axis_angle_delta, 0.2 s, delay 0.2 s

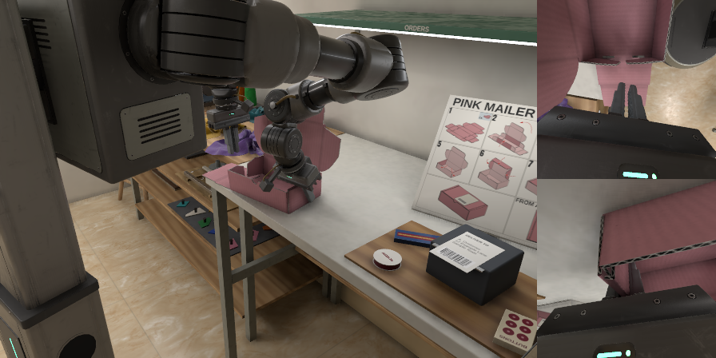R 517 -107 20, 50 -2 -87, 6 100 1, 9. L 504 147 97, 3 -9 -100, -96 28 -6, 7. Base. Camera -289 -658 526, 69 59 -42, 64 -77 -2

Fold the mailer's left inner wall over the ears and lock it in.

right position: 0.3 -0.1 -0.6; rotation: -0.20 -0.98 -0.06 2.0; gripper: 0.8
left position: 1.1 9.6 -4.7; rotation: 0.21 0.03 -0.98 19.0; gripper: 0.0
base: 0.0 0.0 0.0
